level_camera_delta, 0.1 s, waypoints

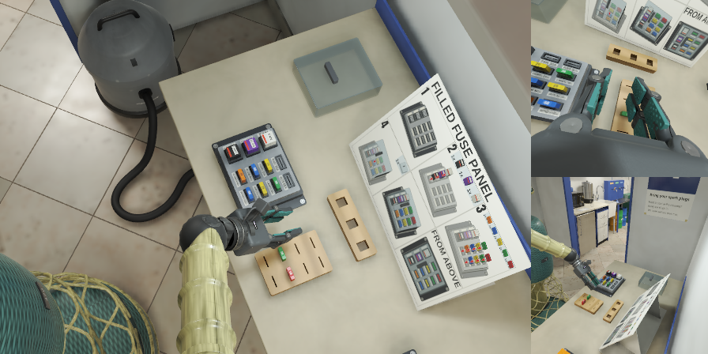R 69 1185 325, 68 67 29, 39 0 -92, 36. Camera 1297, 2 94 34, 100 -2 0

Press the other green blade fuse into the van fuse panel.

R503523460499501501500
